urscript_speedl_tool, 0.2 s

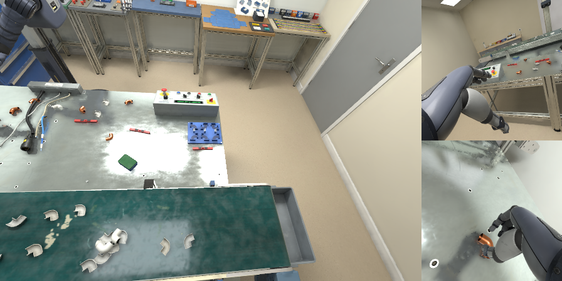R -1233 969 692, 0 100 1, -78 0 -62, 19, tips 15 23 124, 15 70 125, 7 44 74, -10 40 66, -21 39 60. L -617 683 1655, -2 82 -58, -47 50 72, 96, tips 15 12 123, 21 -106 124, 4 -106 125, -13 -107 122, -28 -104 102. Base. Camera 1011, 11 83 55, 99 -13 0

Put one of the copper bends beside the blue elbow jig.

speedl(in_tool([0.004, -0.002, 0.080, 0.00, 0.00, 0.00]), a=5) # right
rq_move(206) # right
set_thumb([0.000, 0.000, 0.000]) # right
set_index([0.000, 0.000, 0.000]) # right
set_middle([0.000, 0.000, 0.000]) # right
set_ring([0.000, 0.000, 0.000]) # right
set_little([0.000, 0.000, 0.000]) # right
speedl(in_tool([0.000, 0.000, 0.000, 0.00, 0.00, 0.00]), a=5) # left
rq_move(0) # left
set_thumb([0.000, 0.000, 0.000]) # left
set_index([0.000, 0.000, 0.000]) # left
set_middle([0.000, 0.000, 0.000]) # left
set_ring([0.000, 0.000, 0.000]) # left
set_little([0.000, 0.000, 0.000]) # left
set_base([0.000, 0.000, 0.00])
